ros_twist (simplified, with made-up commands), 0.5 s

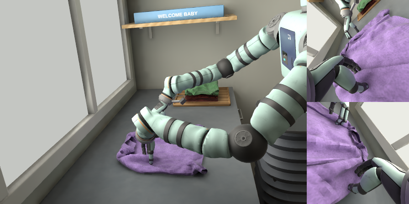R 577 -111 794, 1 0 -100, 82 57 0, 32, tips 13 17 104, 17 61 105, 4 61 105. L 560 147 800, 0 0 -100, -43 90 0, 37, tips 13 -14 104, 18 -65 105, 3 -64 105. Base. Camera 339 958 1290, 21 -92 -32, -98 -20 -9

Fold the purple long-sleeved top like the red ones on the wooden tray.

right_twist: {linear: {x: -0.001, y: 0.001, z: -0.001}, angular: {x: 0.00, y: 0.00, z: 0.00}}
right_gripper: {position: 0.022}
right_thumb: {thumb_x: -0.001, thumb_y: 0.012, thumb_z: 0.000}
right_index: {index_x: 0.000, index_y: -0.011, index_z: 0.000}
right_middle: {middle_x: 0.000, middle_y: -0.009, middle_z: 0.000}
left_twist: {linear: {x: 0.000, y: 0.001, z: -0.001}, angular: {x: 0.00, y: 0.00, z: 0.00}}
left_gripper: {position: 0.028}
left_thumb: {thumb_x: 0.000, thumb_y: -0.010, thumb_z: 0.000}
left_index: {index_x: 0.000, index_y: 0.010, index_z: 0.000}
left_middle: {middle_x: 0.000, middle_y: 0.012, middle_z: 0.000}
cmd_vel: {linear: {x: 0.000, y: 0.000}, angular: {z: 0.000}}
